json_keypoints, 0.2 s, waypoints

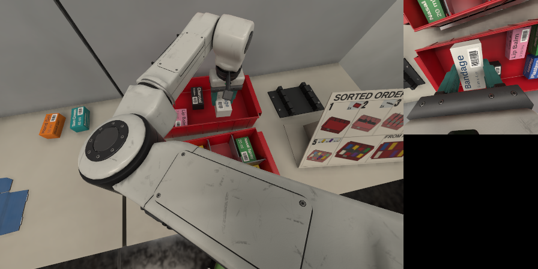R 788 -39 959, 0 0 -100, 30 95 0, 50. Base. Head -24 65. Camera 498 170 1413, 39 -17 -90, -41 -91 0
{"arm": {"points": [787.4, -38.9, 1078.9, 776.9, -72.1, 958.8, 798.3, -5.0, 959.0]}, "base": [0.0, 0.0, 0.000], "head": [-0.421, 1.130]}

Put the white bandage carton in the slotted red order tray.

{"arm": {"points": [756.6, -3.3, 1094.3, 747.6, -33.1, 974.2, 765.9, 27.0, 974.4]}}
